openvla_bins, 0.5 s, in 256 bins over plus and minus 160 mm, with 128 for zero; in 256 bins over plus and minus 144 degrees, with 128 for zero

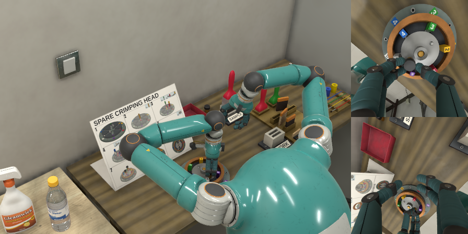R 217 18 1915, -25 61 76, 89 45 -7, 30, tips 0 -24 145, 12 23 147, -12 23 146. L 132 197 1841, -1 79 62, 8 -61 79, 19, tips 0 21 146, 12 -17 147, -12 -14 147. Base. Camera 2172, 2 -78 -63

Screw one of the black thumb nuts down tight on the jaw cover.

128 128 128 128 128 128 61 128 128 128 128 128 128 128 128 128 128 128 128 128 141 138 2 128 112 119 128 141 121 128 140 122 128 128 128
